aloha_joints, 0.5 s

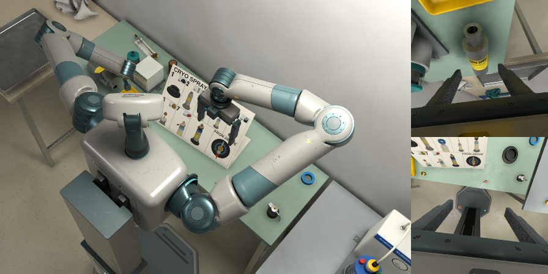R joints 121 23 -92 132 -62 79 -74, 359 -44 467, 0 0 -100, 0 -100 0, 128. L joints 69 72 -115 106 33 -84 144, 429 675 90, 5 72 -70, -100 7 0, 90. Torso joints 905. Base. Camera -309 -488 1761, 41 30 -86, 67 -74 7
[1.203, 1.262, -2.010, 1.850, 0.574, -1.468, 2.518, 0.70, 2.110, 0.393, -1.612, 2.310, -1.084, 1.370, -1.285, 1.00, 0.905, 0.000, 0.000, 0.000]

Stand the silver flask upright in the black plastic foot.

[1.108, 1.162, -2.048, 1.707, 0.548, -1.368, 2.605, 0.70, 2.111, 0.393, -1.611, 2.310, -1.082, 1.370, -1.284, 1.00, 0.905, 0.000, 0.000, 0.001]
